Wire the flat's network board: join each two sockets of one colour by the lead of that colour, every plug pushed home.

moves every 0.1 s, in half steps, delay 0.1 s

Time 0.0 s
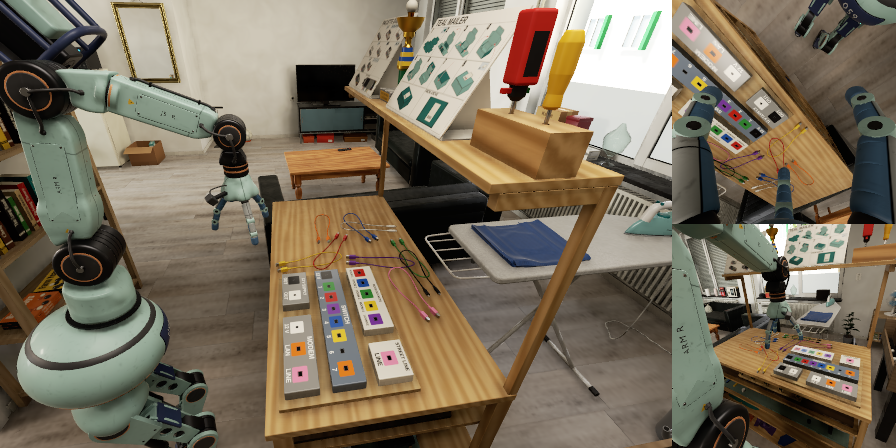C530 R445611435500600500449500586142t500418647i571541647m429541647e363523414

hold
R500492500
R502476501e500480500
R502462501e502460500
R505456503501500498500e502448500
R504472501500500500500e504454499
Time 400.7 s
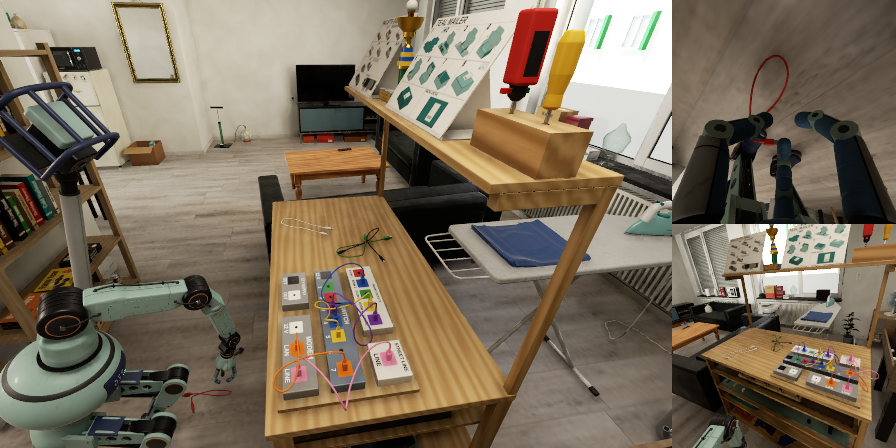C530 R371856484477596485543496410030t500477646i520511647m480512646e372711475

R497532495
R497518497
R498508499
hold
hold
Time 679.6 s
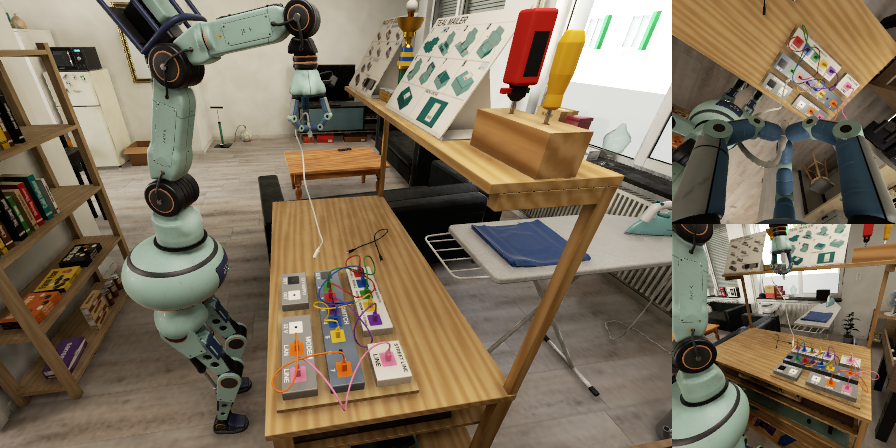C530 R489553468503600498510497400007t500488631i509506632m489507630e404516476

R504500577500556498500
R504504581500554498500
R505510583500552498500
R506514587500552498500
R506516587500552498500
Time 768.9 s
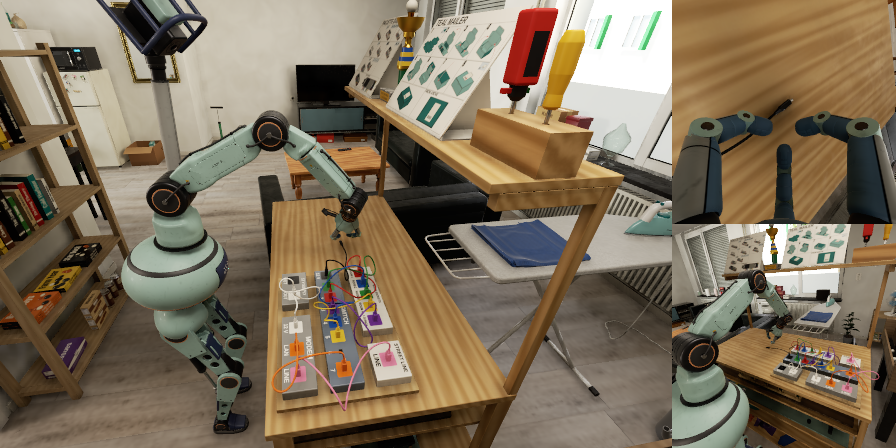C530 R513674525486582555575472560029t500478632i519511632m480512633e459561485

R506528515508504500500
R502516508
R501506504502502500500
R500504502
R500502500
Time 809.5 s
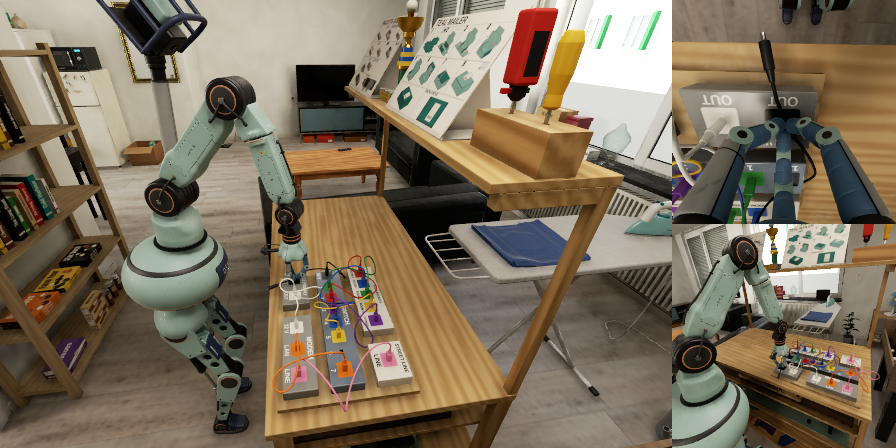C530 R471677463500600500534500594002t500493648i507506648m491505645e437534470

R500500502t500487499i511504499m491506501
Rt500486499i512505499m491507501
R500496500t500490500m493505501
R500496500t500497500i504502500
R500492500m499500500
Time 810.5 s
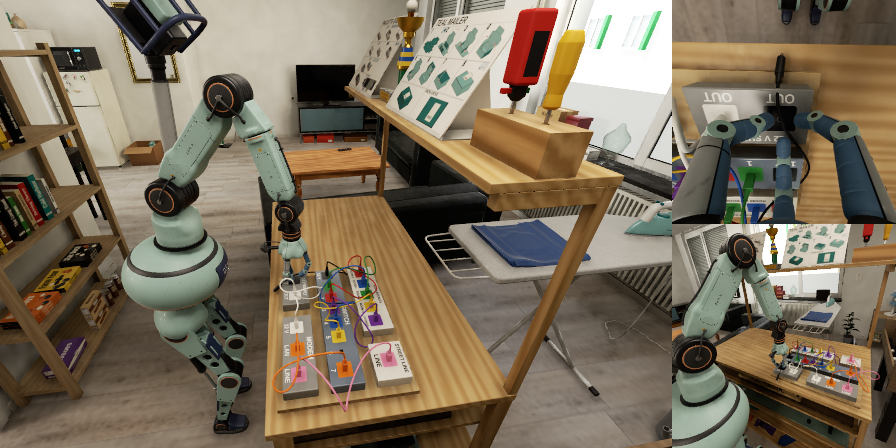C530 R471675463500600500534500594027t500478646i519511646m481511646e435533470

R498498500500498500500
R496494499502490501500
R493488497505482503500
R489484496505474505500
R485484495508466508500
R483484496509458512500
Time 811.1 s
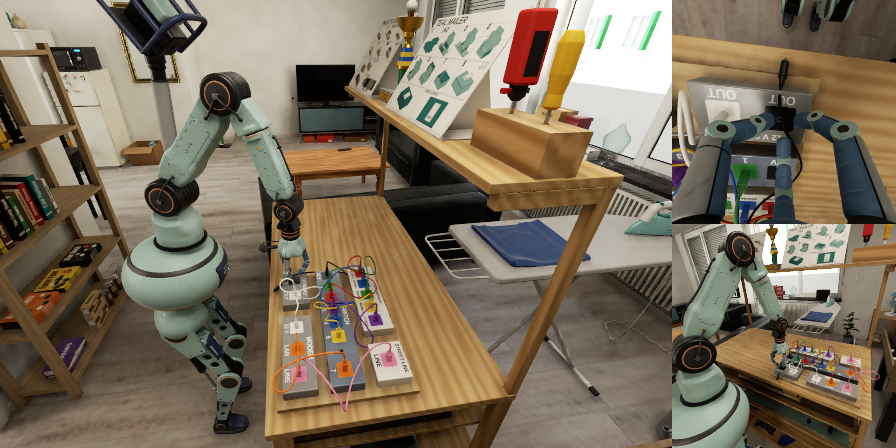C530 R469672462496600503518498598027t500478646i519511646m481510646e433531469

R482488494510452516500
R480492494510450518500
R482496494509452521500
R483498496505452521500
R483502496503452522500
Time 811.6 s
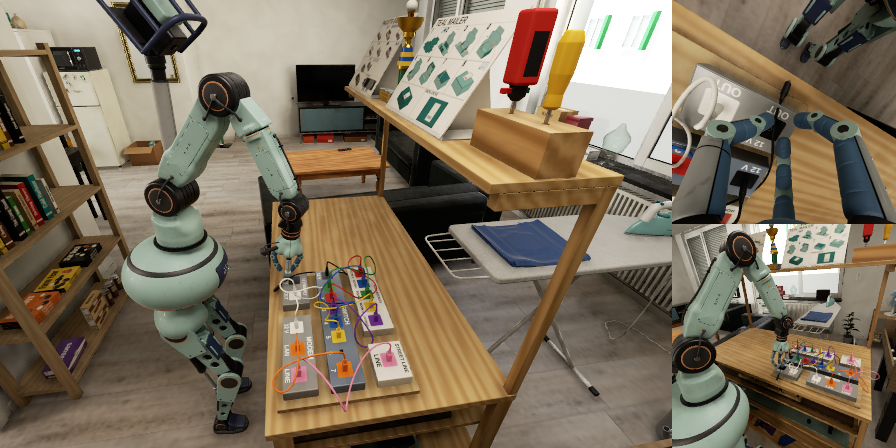C530 R463670461478597506475488596027t500478646i519511646m481510646e435533468

R483504496503456520500
R480506494503460520500
R483506496500466516500
R487506497497472513500
R491504498498478509500
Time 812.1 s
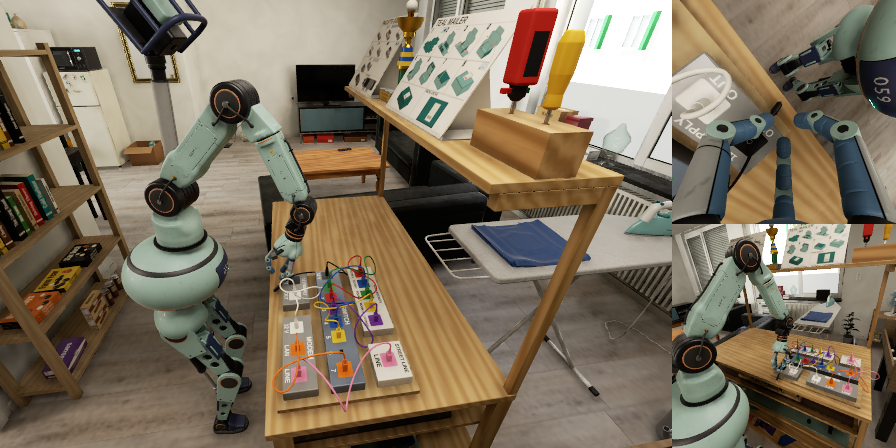C530 R458671459461592495444480580027t500478646i519511646m481510646e440537470

R494504499499486506500
R496504499499492504500
hold
R498500500
R498500500500500500500
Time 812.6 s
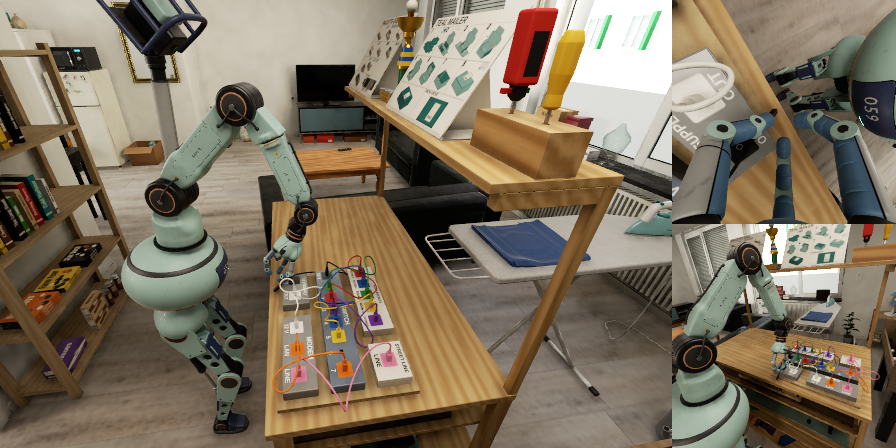C530 R457672459457590491437478575027t500478646i519511646m481510646e442538471

hold
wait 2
R500500502
B500499500
R499500504 B500498500
R499500506 B500497500
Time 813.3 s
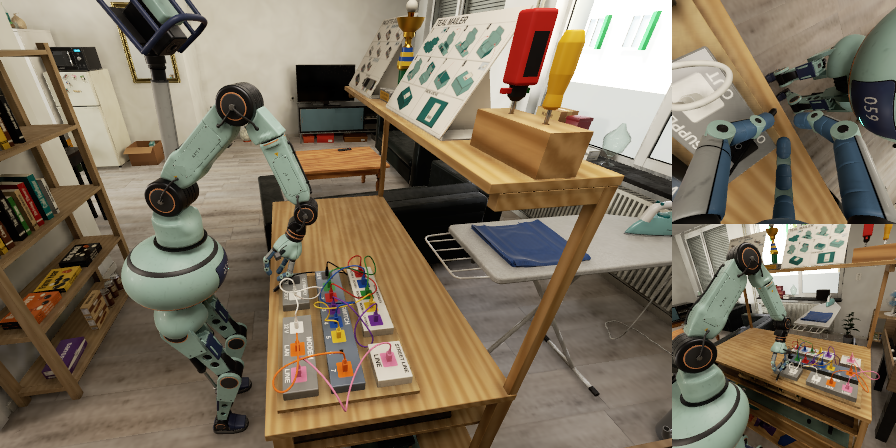C530 R457672459457590491437478575027t500478646i519511646m481510646e442538471

R499500506 B500496500
R498500509 B500495500
R498500509 B500495500
R498500511 B500495500
R499500513 B500494500
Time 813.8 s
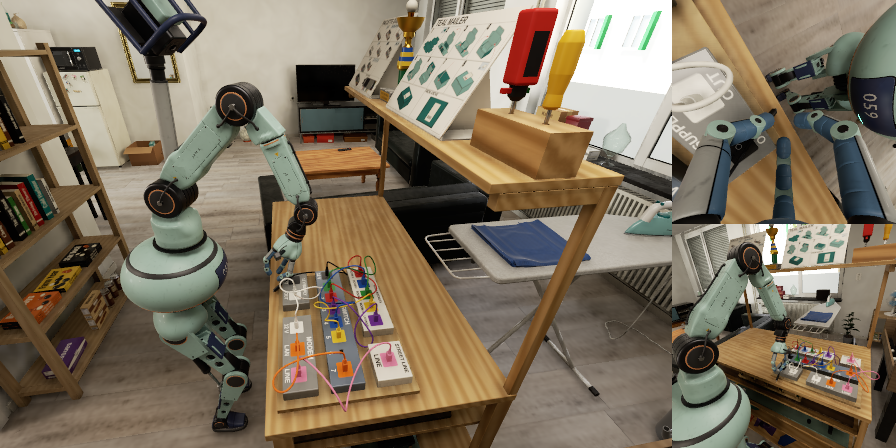C530 R457672459457590491437478575027t500478646i519511646m481510646e442538470

R499500513 B500493500
R497500513 B500492500
R497500515 B500492500
R498500517 B500491500
R496500519 B500491500
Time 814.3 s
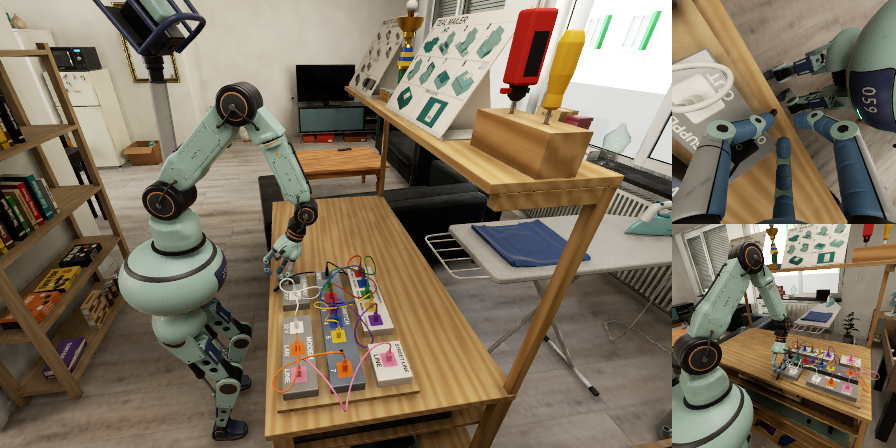C530 R457672459457590491437478575027t500478646i519511646m481510646e442538468

R496500519 B500490500
R496500519 B500489500
R497500521 B500489500
R497500521 B500489500
R497500523 B500488500
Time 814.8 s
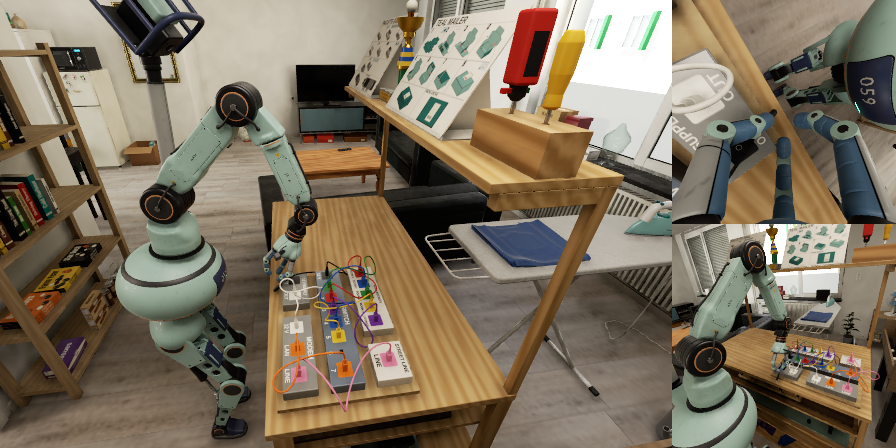C530 R457672459457590491437478575027t500478646i519511646m481510646e443537465

R497500523 B500487500
R497500523 B500487500
R496500526 B500486500
R494500528 B500486500
R496500528 B500486500
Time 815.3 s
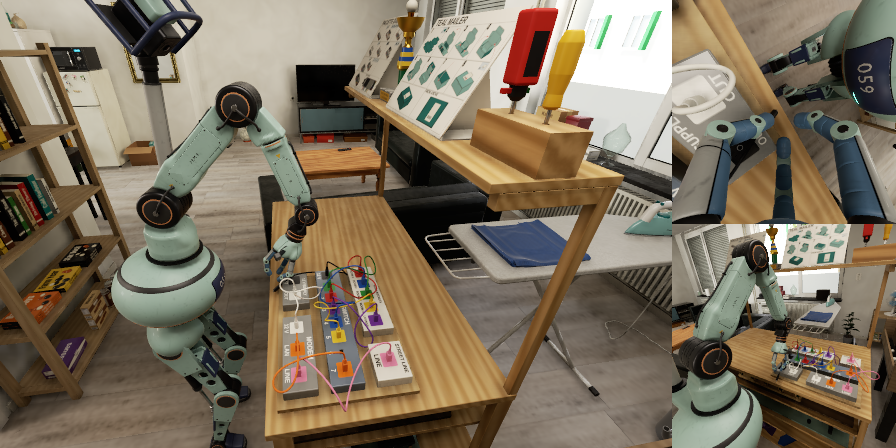C530 R457672459457590490437478575027t500478646i519511646m481510646e444537462

R496500528 B500485500
R497500530 B500485500
R495500530 B500484500
R495500530 B500484500
R495500530 B500484500
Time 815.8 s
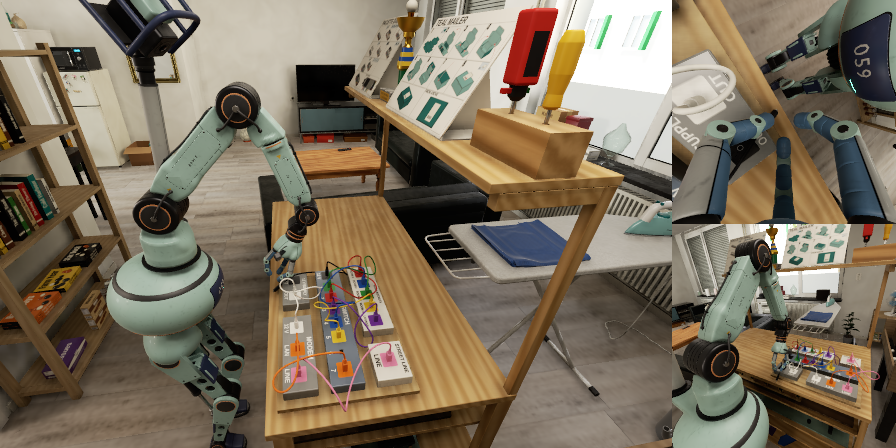C530 R457672458457590490437478575027t500478646i519511646m481510646e444537458

R495500532 B500484500
R495500532 B500483500
R495500532 B500483500
R495500532 B500483500
R496500534 B500483500
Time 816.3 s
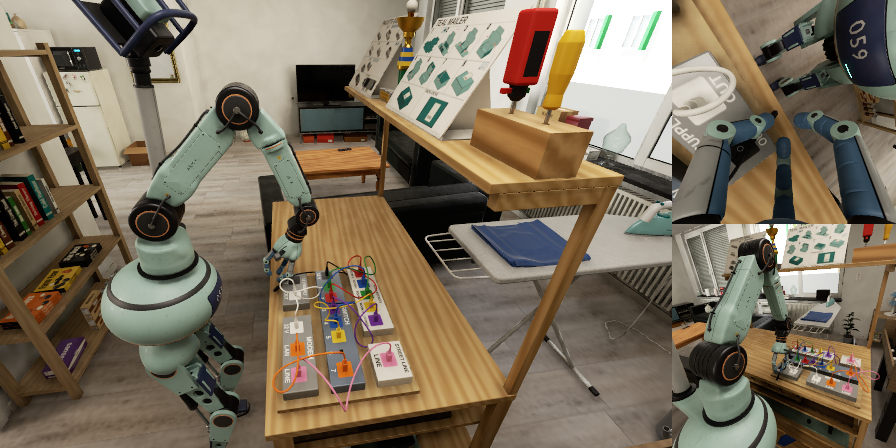C530 R457672458457590490437478575027t500478646i519511646m481510646e445537454

R496500534 B500483500
R495500532 B500483500
R495500532 B500482500
R495500532 B500482500
R496500534 B500482500
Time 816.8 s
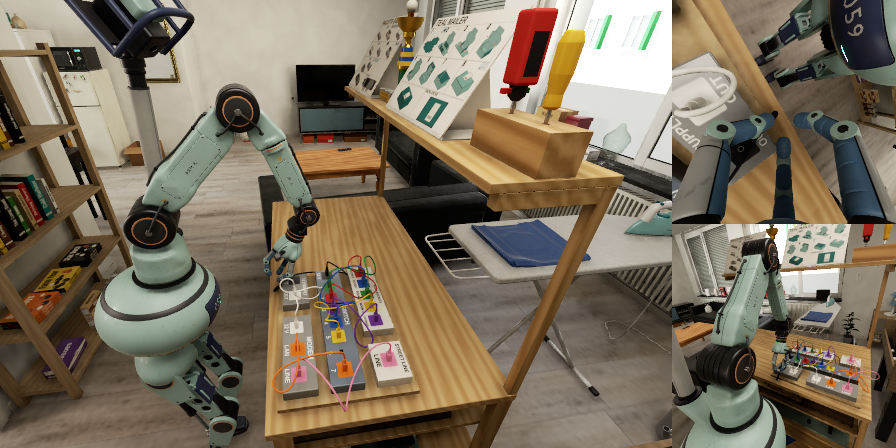C530 R457672458457590490437478575027t500478646i519511646m481510646e445537450

R496500534 B500483500
R496500534 B500483501
R496500534 B500482501
R493500532 B500482500
R495500532 B500482499
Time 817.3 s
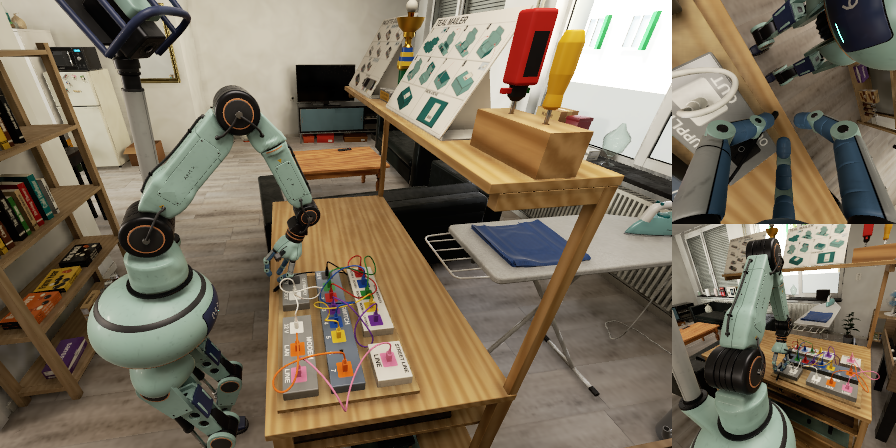C530 R457672458457590490437478575027t500478646i519511646m481510646e446538446

R495500532 B500483500
R496500534 B500483500
R495500532 B500484500
R495500530 B500484500
R495500530 B500484500
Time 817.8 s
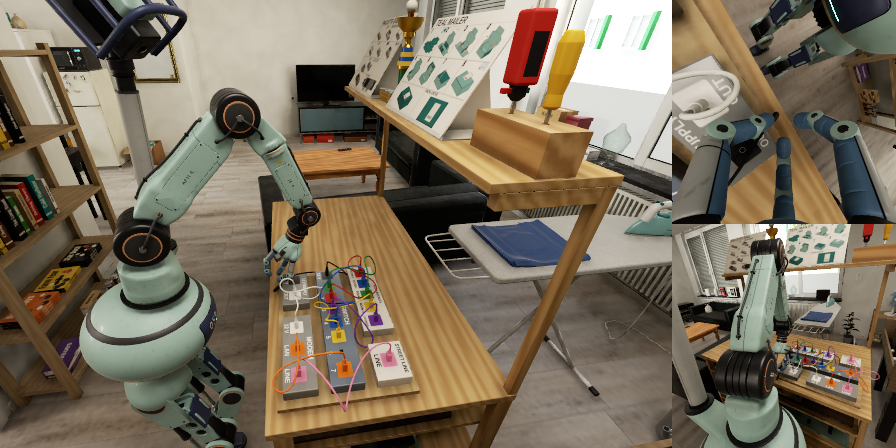C530 R457672457457590490437478575027t500478646i519511646m481510646e446539441

R497500531 B500484500
R497500531 B500484500
R494500528 B500485500
R494500528 B500485500
R496500528 B500486500
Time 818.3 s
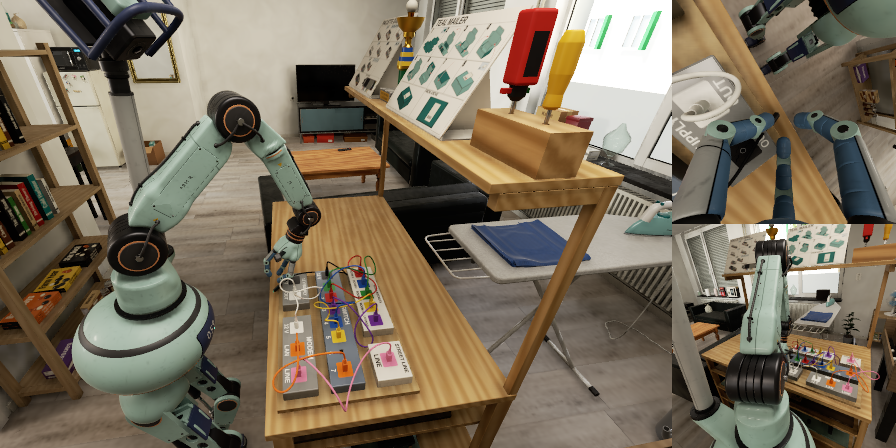C530 R457672457458590490437478575027t500478646i519511646m481510646e446540437

R496500528 B500486500
R496500526 B500486500
R497500523 B500487500
R497500523 B500487500
R496500526 B500488500
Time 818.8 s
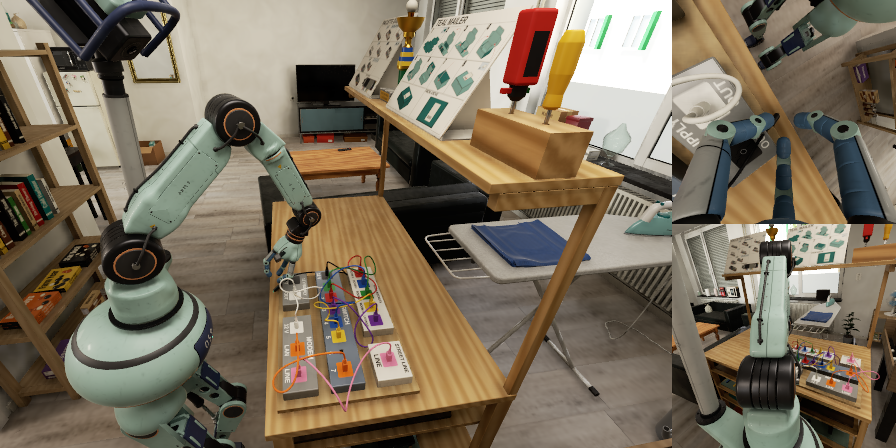C530 R457672457457590491437478575027t500478646i519511646m481510646e447541433

R497500523 B500488500
R497500521 B500489500
R496500519 B500489500
R496500519 B500490500
R498500517 B500491500
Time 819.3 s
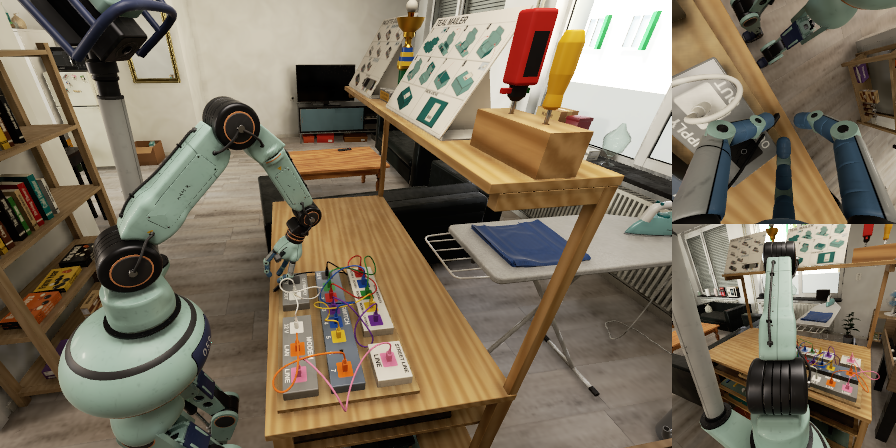C530 R457672457457590491437478575027t500478646i519511646m481510646e447542430

R498500517 B500492500
R498500517 B500492500
R497500515 B500492500
R498500511 B500493500
R498500511 B500494500
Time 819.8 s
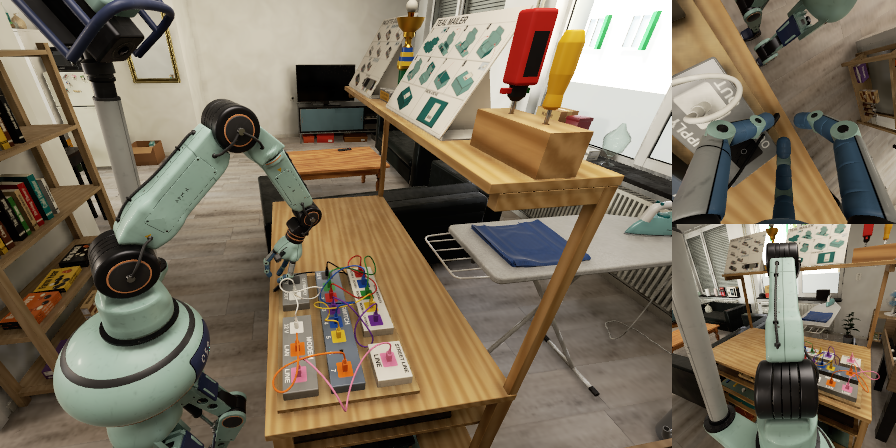C530 R457672457457590491437478575027t500478646i519511646m481510646e447543428

R499500513 B500495500
R498500511 B500495500
R499500506 B500496500
R499500506 B500496500
hold
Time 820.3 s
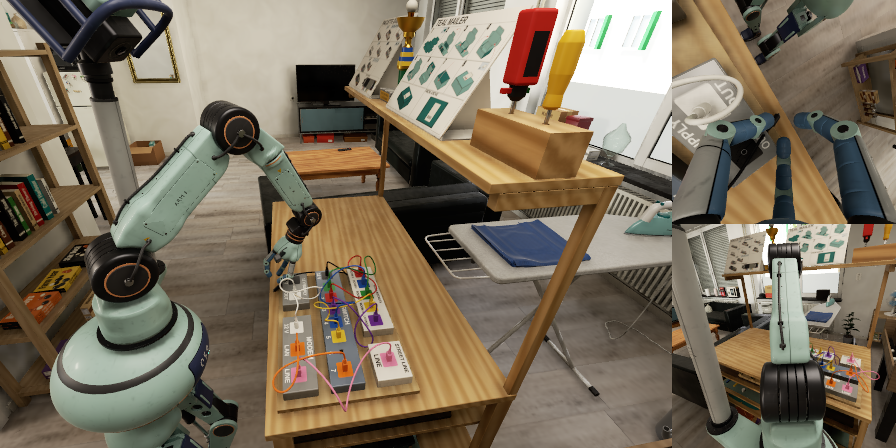C530 R457671456457590491437478575027t500478646i519511646m481510646e447544427

R499502504 B500498500
hold
hold
hold
R497500503502502491500t500499500m500501500
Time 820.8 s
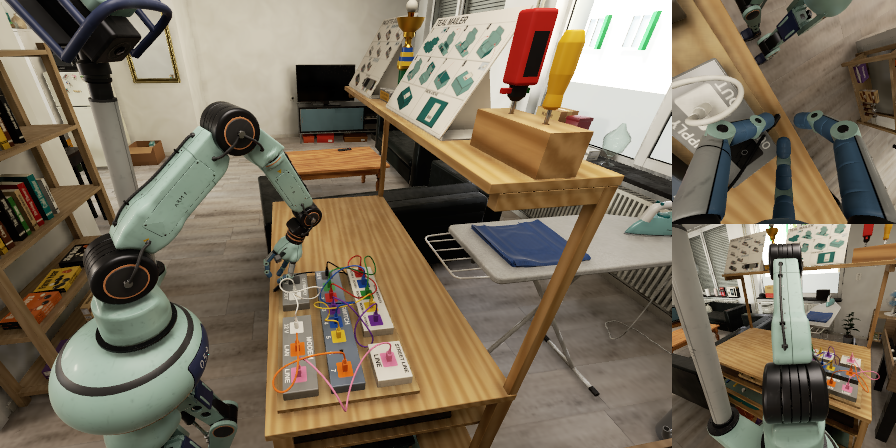C530 R457672457457590491437478575027t500478646i519511646m481510646e447544427

R495500503504502481500
R491500504505504468500
R489504505507504461500
R489506505508506457500
R488508503506506455500
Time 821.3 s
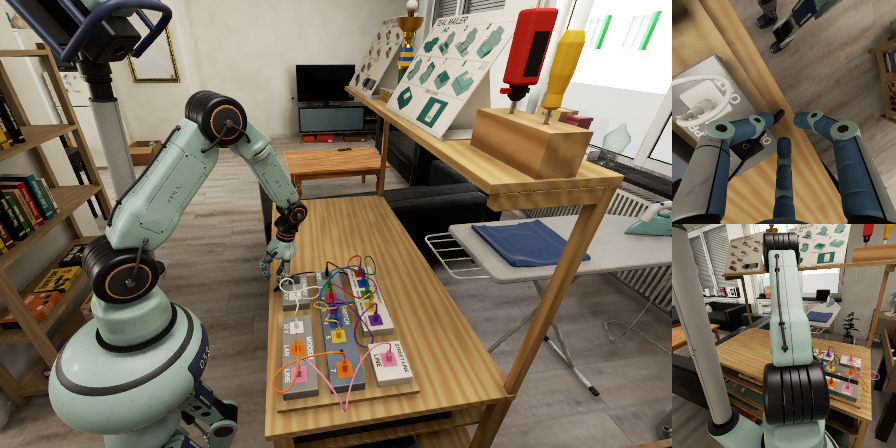C530 R456673458481598496436490576028t500478646i519511646m481511646e437535425

R490506502506504464500
R494506501504504472500
R498506499501504479500
R496504501502502483500
R496504501503502485500
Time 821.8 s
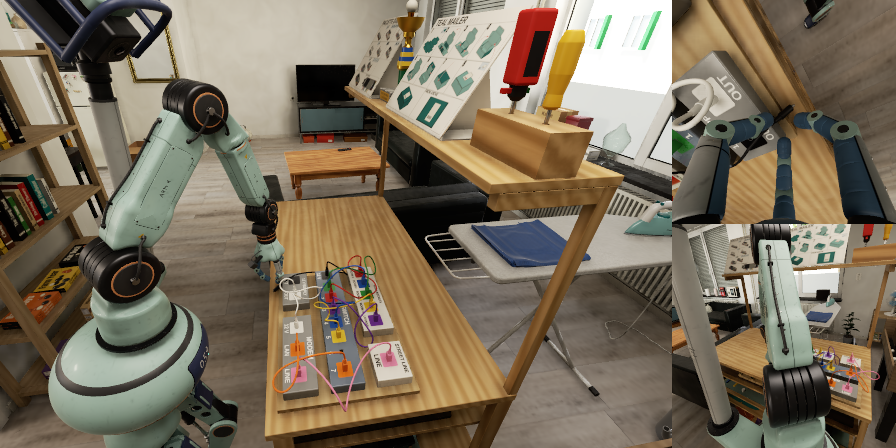C530 R454674459509600501438505578028t500478646i519511646m481511646e430532427

R498504500501502487500
R498504500502502489500
R498504500502502489500
R500506498502502489500
R498506499501502487500
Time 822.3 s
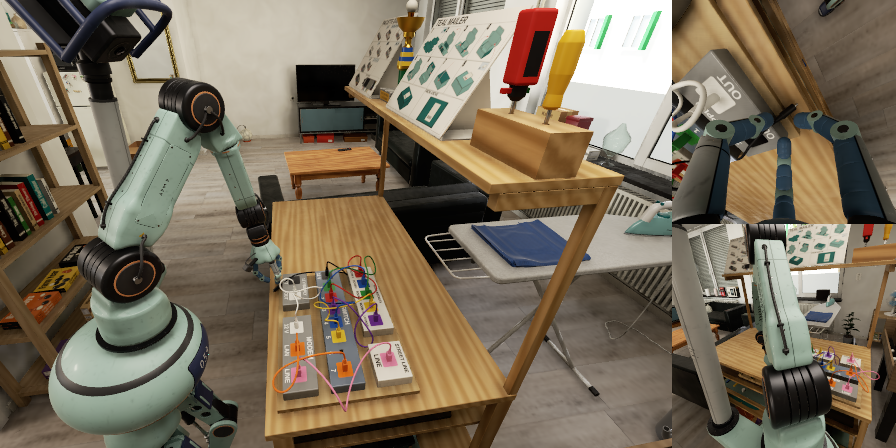C530 R454675459520598503440510579028t500478646i519511646m481511646e428532429

R498504500501502487500
R498504500501502487500
R498506500502502489500
R500506500502502491500
R500504500502500491500
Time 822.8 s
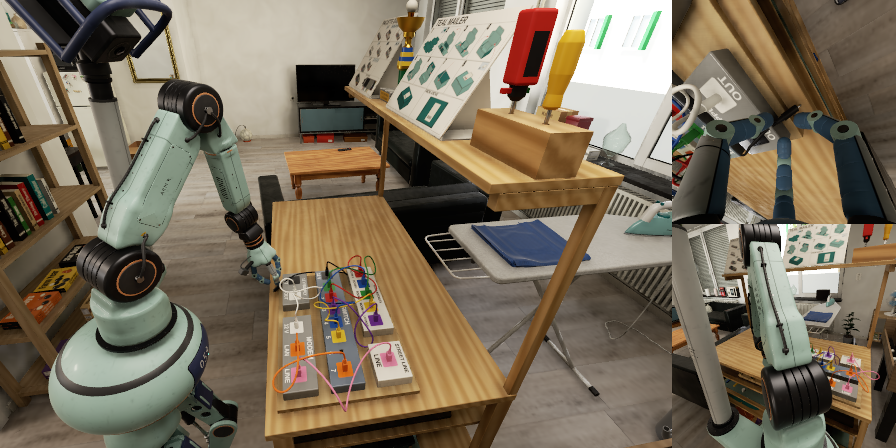C530 R453677459530595503443515580028t500478646i519511646m481511646e426534432

R500502500501500494500
hold
R500500500500502498500
hold
hold
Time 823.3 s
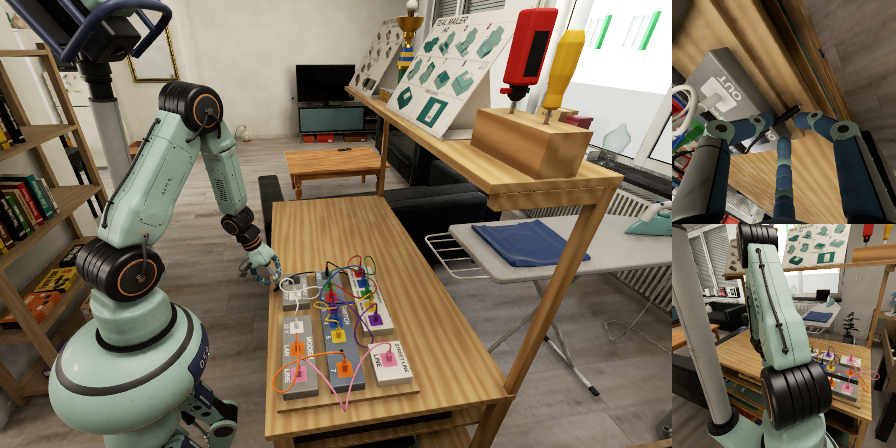C530 R453677459534594504444517581028t500478646i519511646m481511646e425534433

R500506500500502500500t500499500i502501500m499500500
R500514502500506500500
R501520504
R501522506
R501522504
